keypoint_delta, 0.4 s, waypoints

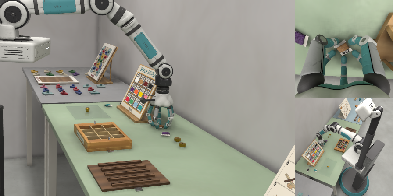R 90 518 1815, 0 100 0, 46 0 89, 49, tips 0 -32 147, 31 -10 147, 19 26 147, -19 27 146, -31 -10 146. Base. Camera 1394, 1 21 98, 100 -6 0

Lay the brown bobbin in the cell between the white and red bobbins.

R500500500505500509495500491t500502500i492502500m498497500r504495500l505502500
